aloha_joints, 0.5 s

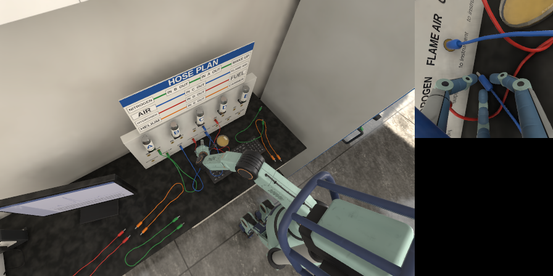R joints -26 56 83 87 -41 132, 655 172 19, 67 -35 -65, -58 30 -76, 27, tips 0 -22 147, 19 9 146, -19 9 146. Torso joints 268. Base. Camera 164 454 1216, 39 -26 -89, -53 -85 1
[-0.460, 0.974, 1.446, 1.519, -0.714, 2.312, 0.19, 0.000, -0.022, 0.147, 0.019, 0.009, 0.146, -0.019, 0.009, 0.146, 0.268, 0.000, 0.000, 0.000]

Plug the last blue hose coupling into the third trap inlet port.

[-0.460, 0.990, 1.438, 1.509, -0.714, 2.324, 0.00, 0.000, -0.010, 0.142, 0.005, 0.003, 0.140, -0.006, 0.003, 0.140, 0.268, 0.000, 0.000, 0.000]
